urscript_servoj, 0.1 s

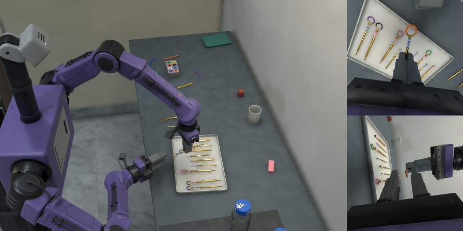R joints 66 25 69 113 -64 75 -1, 470 90 100, 82 57 0, 0 0 100, 26. L joints 133 -10 9 82 16 -58 55, 565 124 111, 1 -1 -100, -44 90 -1, 4. Torso joints 724. Camera 491 -1011 1364, 1 73 -69, 100 -2 0
servoj([1.1495, 0.4356, 1.2054, 1.9687, -1.1217, 1.3143, -0.0179]) # right
rq_move(183) # right
servoj([2.3228, -0.1795, 0.1611, 1.4379, 0.2800, -1.0092, 0.9596]) # left
rq_move(244) # left
set_torso([0.724])

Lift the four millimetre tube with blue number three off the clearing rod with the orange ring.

servoj([2.3719, -0.1766, 0.1272, 1.5264, 0.3065, -0.9714, 1.0310]) # left
rq_move(255) # left
